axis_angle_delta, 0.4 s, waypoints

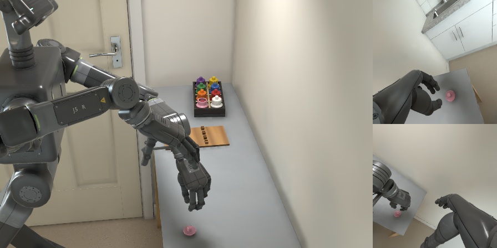R 383 -329 338, 0 0 -100, 100 0 0, 96, tips 15 -12 123, 21 106 124, 4 106 125, -13 107 122, -28 104 102. L 442 -218 102, 0 1 -100, -45 89 1, 19, tips 15 -30 125, 24 -63 125, 6 -64 125, -10 -40 66, -22 -39 60. Base. Camera 360 -1267 1030, 6 84 -53, 100 -7 -1

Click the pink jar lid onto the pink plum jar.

right position: 0.0 0.0 0.0; rotation: -0.59 -0.81 0.05 0.1
left position: -0.2 -1.7 -5.0; rotation: -0.38 0.19 -0.90 1.4; gripper: 1.8; thumb: 0.0 0.0 0.0; middle: 0.0 0.1 0.0; ring: 0.0 0.0 -0.1; little: 0.0 0.0 0.0
base: 0.0 0.0 0.0
